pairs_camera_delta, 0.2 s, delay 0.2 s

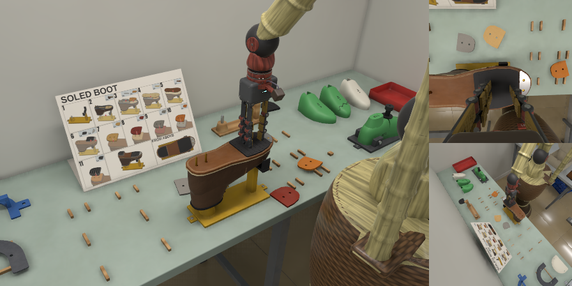R 111 -20 1140, -2 83 56, 83 -30 48, 40. Base. Camera 835, 2 -83 -56

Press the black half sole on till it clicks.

position x=+0 y=-3 z=-2 rotation rx=+0.3 ry=-0.1 rz=+0.0 | base forward=+0 left=+0 turn_left=+0.0
